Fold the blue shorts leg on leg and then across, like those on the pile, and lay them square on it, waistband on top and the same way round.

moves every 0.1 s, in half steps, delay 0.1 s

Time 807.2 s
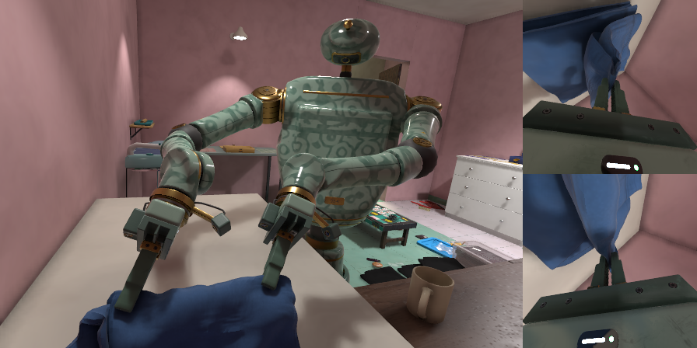C513 R460564324484566426532433433007e449524434 L504563337469560426517427434007e589521404

R499516514503498495500 L498518517
R497516513502500496500 L497516515503498500500
R497516513502500496500e492498506 L496518514503498500500
R499516511502500496500 L497518513503498500500e495502504
R499514511502500496500 L499516514503498500500
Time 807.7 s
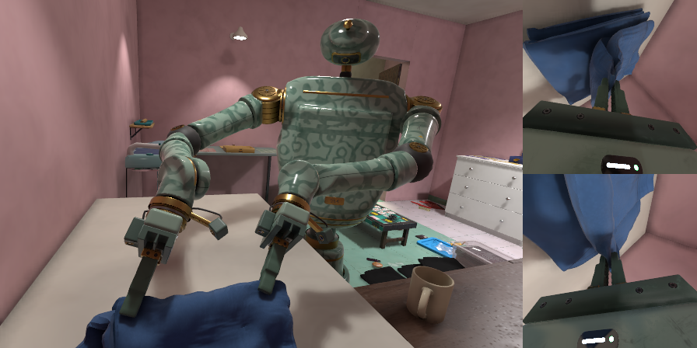C513 R459568327487568428530433432007e447524436 L503568341470562428519430432007e587524406

R500516513505500496500 L499516514503498500500
R499516511503500495500 L499518514503498500500
R499516511502500496500 L497518513503498500500
R499514511502500496500 L497518513503498500500
R499514511502498496500 L497516513
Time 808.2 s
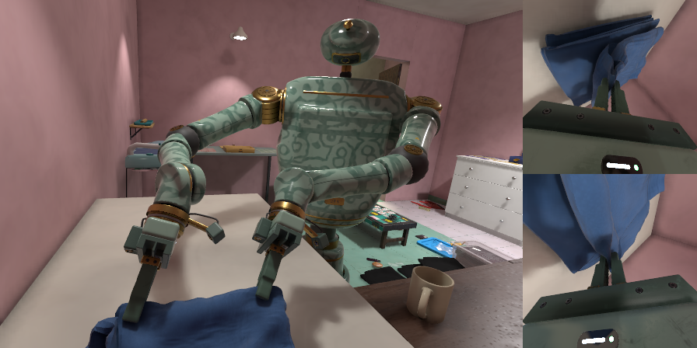C513 R459573330489570429528434430007e446525438 L503573344471564429520431430007e586526408

R499508508 L499508508
R501502504502500499500
hold
hold
L501500502
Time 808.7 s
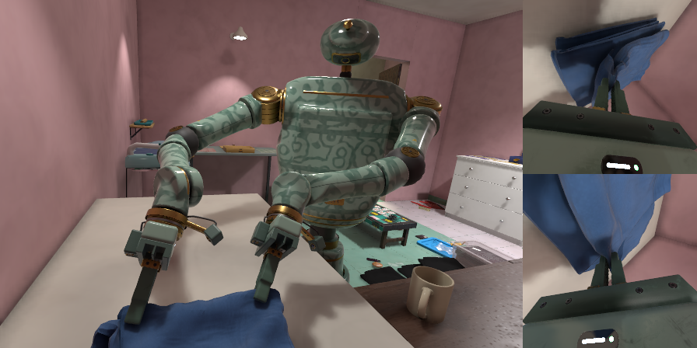C513 R458575331491571430527434430007e446525439 L502575346471564429521432430007e586526408

R501502504 L501502507
R499506508500500497500 L499506511
R499508511499500496500 L499508511502498499500
R499508511499498496500 L499510514
R499508511499498496500 L499508514
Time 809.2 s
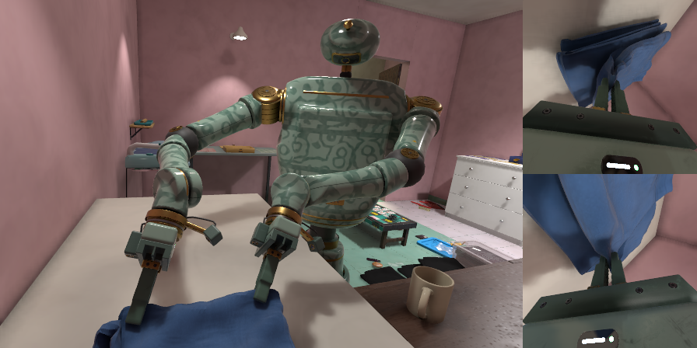C513 R458576332493571430526433430007e445526441 L502576348472565429521432430007e585528409

R499506511501500494500 L500508513499500498500
R499506511501500494500 L500508513
R499508511499500496500 L499508514
R499508511499498496500 L499508511499498498500
R499506508 L498508510
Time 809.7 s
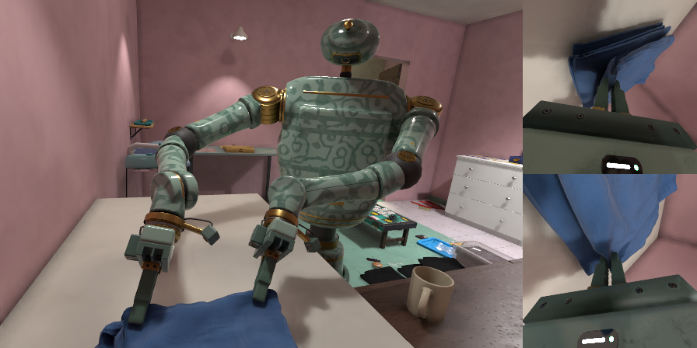C513 R458579335496571429524432431007e443526443 L502579351473564428520431430007e585529410

R501506507 L498506510
R501506507499498498500 L498506510500500500500
R499506508 L500506510
R499506508500498497500 L499506511499500498500
R500506510 L498508510
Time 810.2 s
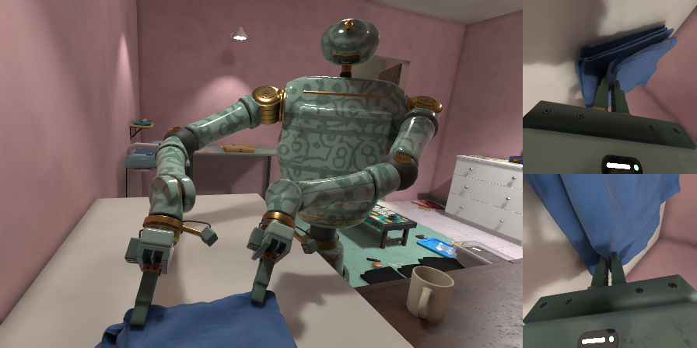C513 R458581337499570429524431432007e443527445 L501581353474564428520430431007e584531412

R499506508 L499508508
R499502506499500498500 L501504507500498500500
hold
hold
hold
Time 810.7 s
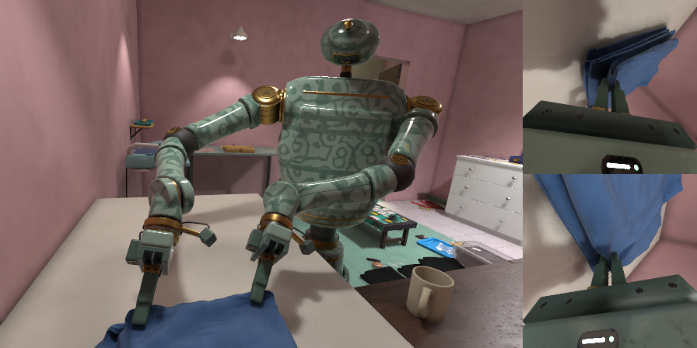C513 R457582338500570428523430432007e442527446 L501583355475564427520430432007e583531413

hold
L500498500
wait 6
R501500504 L501500504
R501500507 L499500508
R499500508 L499500511
R499500508 L497500513
R499500508 L499500511
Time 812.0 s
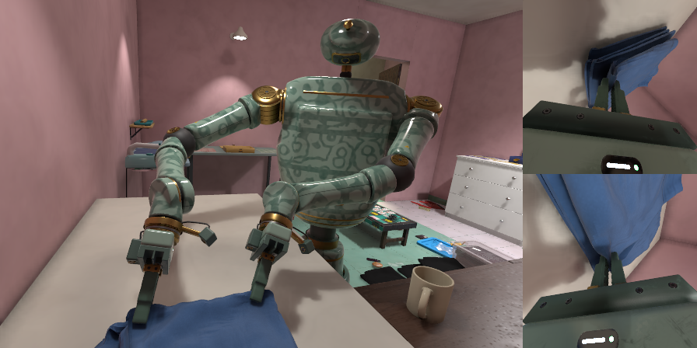C513 R457582339500570428523430432007e442527447 L501583356475564427520430432007e583532413

R501500507 L499500511
R501498504
R500496503500500500506 L500498503500500500506
L501496502
R501496502500500500506 L501496502500500500506
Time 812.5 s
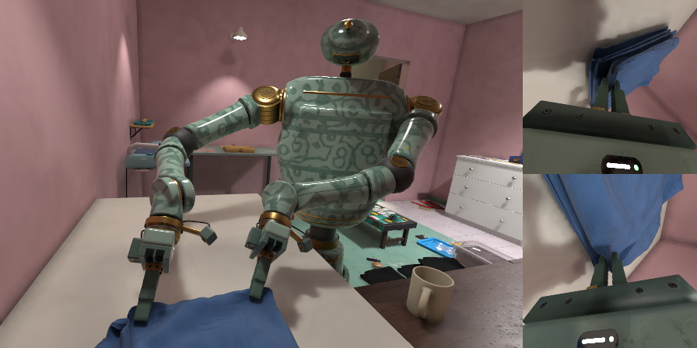C513 R457582340500570428523430432013e441527448 L500583357475564427520430432013e583532413

R501496502 L500496500
R500496500500500500507 L500496500500500500507
R500496500
R501494502 L501496502
R500488510 L505490509
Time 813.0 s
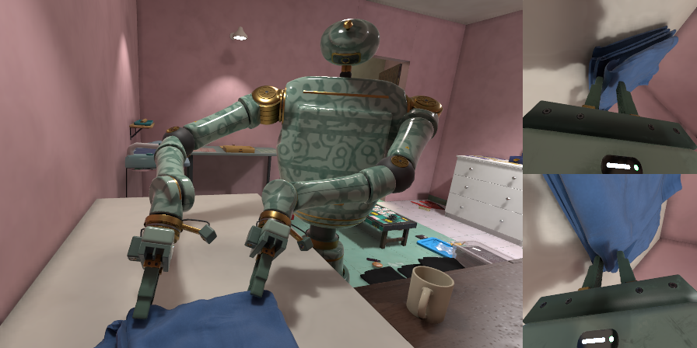C513 R457581340500570428523430432026e441527448 L500582357475564427520430432026e584532413

R501482517 L505484516e512498490
R502480522 L506482521
R501480523500500500503 L506482521500500500503
R501480523 L507484518
R499478521 L507484518500500500504
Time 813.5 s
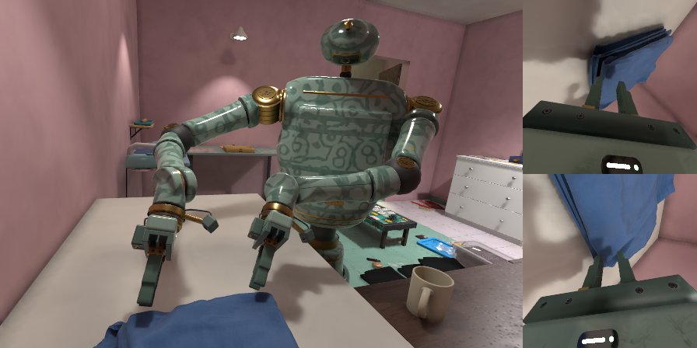C513 R457577345500570428523430432029e437524453 L502578362475564427520430432026e587533411

R501478520 L506484521
R502480519 L507484518
R500488513 L504488512
hold
hold
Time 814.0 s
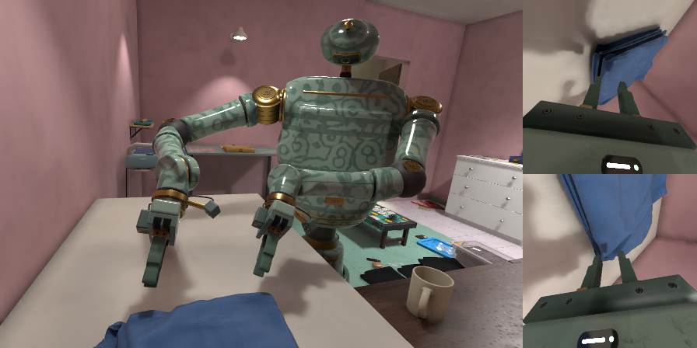C513 R457572349500570428523430432029e435521456 L503575366475564427520430432030e589534410

hold
hold
hold
R509480498507498499509 L506488508504500502506
R517462496513498500517 L511476517510500502512
R523454494514496501500e503476475 L516472520511500504500
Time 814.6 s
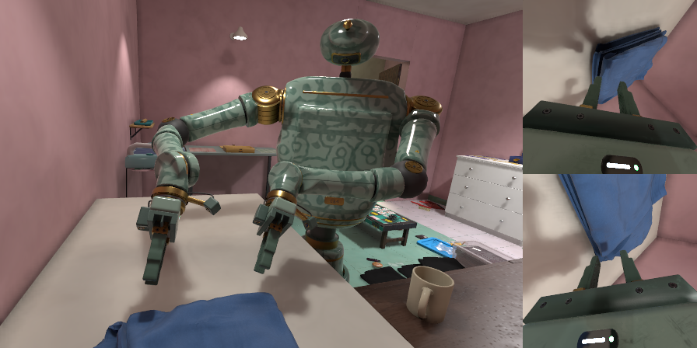C513 R459569349501573432524433429046e435520454 L504572367475566429521432429030e591535410

R525456495514496501508e504476473 L516470520511498504518
R522456495514498501500 L514472520511498504500
R519456495513498500508 L512472521512498506506
R521456494513498500500 L515472521512498506500
R522456495514498501508 L516472520509498505506
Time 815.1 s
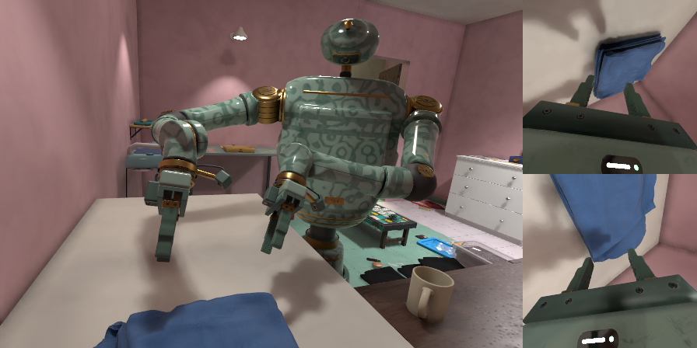C513 R465557347502581441526443422062e437514446 L508565373472572436525441423054e596536409

R522456495514496501500 L515472519509500505500e512500493
R523458494513496500506 L514472520511500504507
R528466487513498500500 L514474520510498502500
R534472482514498499505 L513478523508498501507
R540476480514498499500 L513480523508500501500
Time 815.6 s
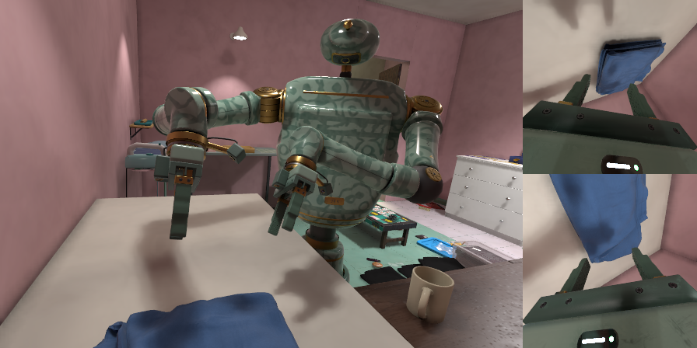C513 R472547344504588452528453416081e442510436 L512558378470576443527449418074e598537408

R540476480513498500506 L513480523510500502507
R539476478513498500500 L513480523510498502500
R539474478513498500506 L513480523508498501508
R539476478513498500500 L513480523508500501500
R538476480512500498505 L513480523510500502507
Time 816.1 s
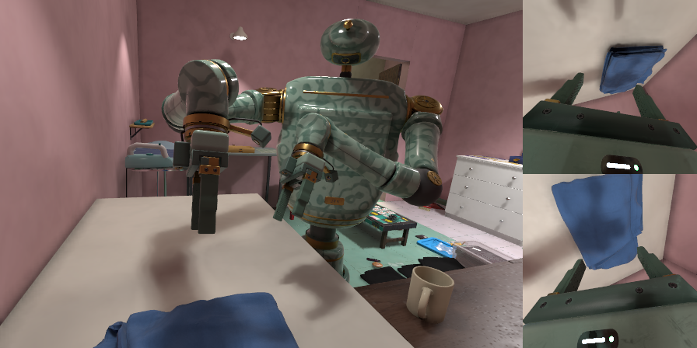C513 R483541338505593464530464411093e453505423 L516552384469580449528457414089e599539409

R539474478510500500500 L513480523510498502500
R539474478511498501506 L513480523508498501507
R539476478513498500500 L513480523508500501500
R538476480513498500506 L512480521508500501507e502492493
R538476480512498498500 L512480521510500502500e509480482
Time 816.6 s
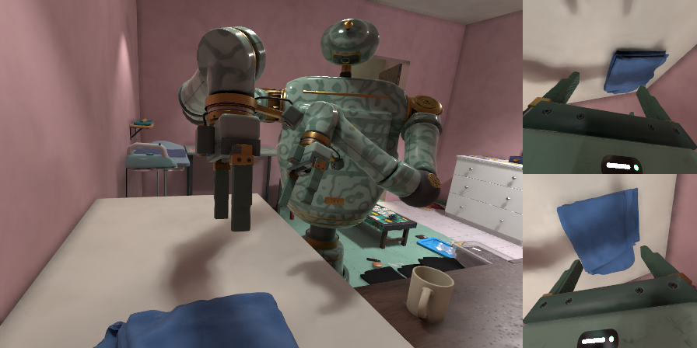C513 R493535332506597476531475408110e468498413 L519547390468584456529465411110e599539409

R536476481510498500500 L514480520510500502500e514472476
R524484488 L509488514e509478482
R510494497503500500500 L504496505
hold
hold
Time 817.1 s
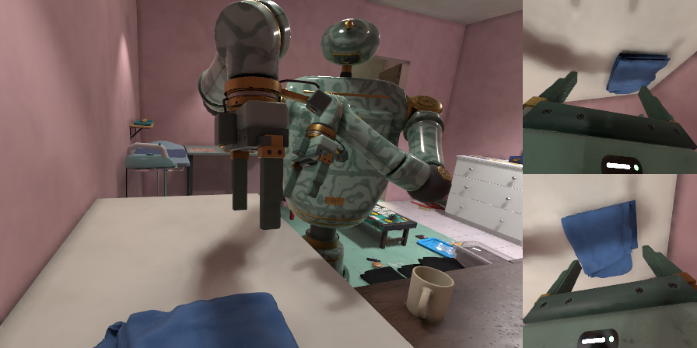C513 R498532330507598481531480407110e477494408 L521544393467585460530469410110e601535406

hold
hold
hold
hold
hold
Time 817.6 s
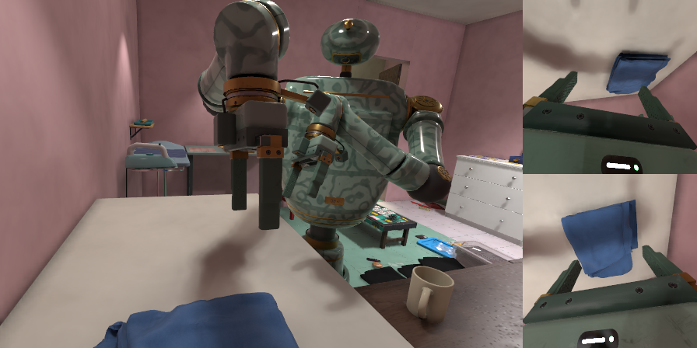C513 R498532330507598481532480407110e477494408 L521544393467586460530469410110e601535406

R501500502
hold
hold
hold
hold
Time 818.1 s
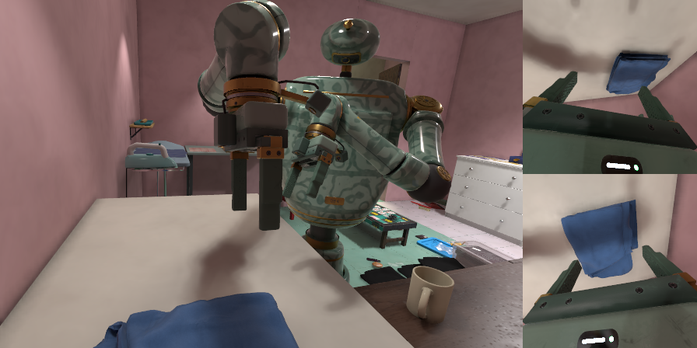C513 R498532330507598481532480407110e477494408 L521544393467586460530469410110e601535406

done
